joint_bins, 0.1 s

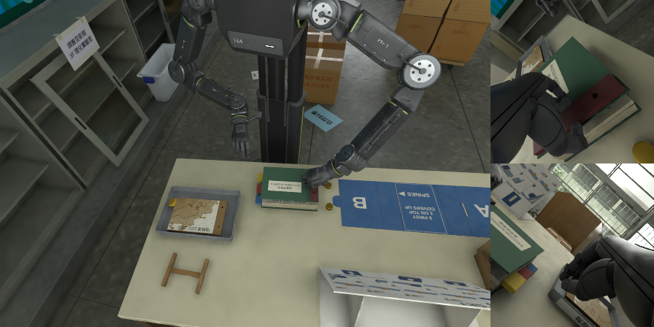R joints 10 31 -83 111 -53 -53 84, 316 32 899, 43 25 -87, 76 41 50, 0, tips 13 36 103, 20 43 105, 4 41 105, -8 35 50, -18 34 46. L joints 13 71 -65 97 117 -26 -88, 306 301 841, -1 -4 -100, -34 94 -3, 13, tips 14 -22 90, 14 -58 92, 5 -38 53, -9 -36 47, -19 -35 43. Torso joints 888. Base. Camera 942 424 1720, -55 -35 -76, -45 89 -8

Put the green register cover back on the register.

128 128 128 128 128 128 128 0 128 128 128 128 128 128 128 128 128 128 128 128 128 128 128 129 127 127 126 127 126 130 0 128 128 128 128 128 128 128 128 128 128 128 128 128 128 128 128 128 128 128
